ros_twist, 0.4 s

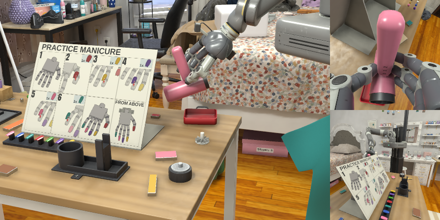R 509 169 157, 41 52 -75, 87 -48 14, 25, tips 0 -26 175, 30 23 177, 0 22 177, -30 32 179. Base. Camera -634 968 558, 80 -49 -35, -53 -85 -2

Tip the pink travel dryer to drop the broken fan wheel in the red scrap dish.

twist: {linear: {x: 0.025, y: 0.024, z: -0.041}, angular: {x: 0.52, y: -0.03, z: -0.38}}
gripper: {position: 0.010}
thumb: {thumb_x: 0.000, thumb_y: 0.000, thumb_z: 0.000}
index: {index_x: 0.000, index_y: 0.000, index_z: 0.000}
middle: {middle_x: 0.000, middle_y: 0.000, middle_z: 0.000}
ring: {ring_x: 0.000, ring_y: 0.000, ring_z: 0.000}
cmd_vel: {linear: {x: 0.000, y: 0.000}, angular: {z: 0.000}}
